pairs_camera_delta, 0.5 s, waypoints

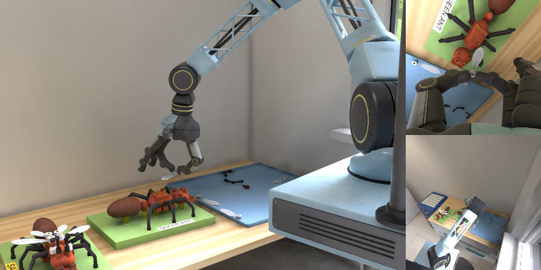R -79 105 1512, -11 95 29, -90 -22 38, 8, tips 0 -18 158, 30 95 176, 0 14 160, -30 95 176. Camera 1361, -2 -97 -23

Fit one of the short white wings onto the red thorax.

position x=-48 y=+23 z=-71 rotation rx=-0.2 ry=-7.0 rz=-1.4 grip=-8 thumb thumb_x=+0 thumb_y=+8 thumb_z=-4 index index_x=+0 index_y=+0 index_z=+0 middle middle_x=+0 middle_y=-12 middle_z=-7 ring ring_x=+0 ring_y=+0 ring_z=+0
